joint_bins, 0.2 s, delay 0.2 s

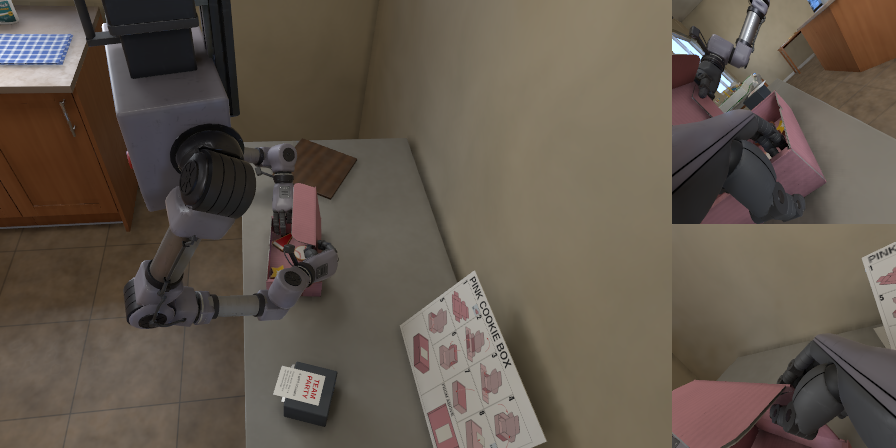R joints -34 -2 100 -95 34 150, 309 -52 194, 19 86 -47, 98 -22 1, 4, tips 14 29 123, 21 48 124, 5 49 124, -11 41 61, -27 39 55. L joints -8 14 71 -118 87 54, 263 167 47, -2 -22 -98, 30 93 -21, 52, tips 15 -13 124, 24 -80 125, 5 -81 125, -11 -39 64, -27 -38 59. Torso joints 629. Base. Camera -28 -801 1252, 29 58 -76, 93 -36 8

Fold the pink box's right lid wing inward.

131 130 127 124 128 136 0 129 132 127 128 126 127 128 127 128 128 128 128 128 128 128 127 129 129 129 129 129 114 128 125 128 128 131 128 128 131 128 128 129 121 128 128 128 128 128 128 128
